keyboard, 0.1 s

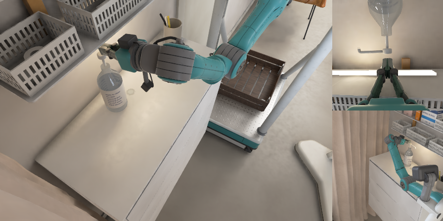R -163 389 466, -79 29 54, -57 0 -82, 0. Camera 1668, 0 82 57, 100 0 0

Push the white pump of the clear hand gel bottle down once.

> d16 r3 s9 z40
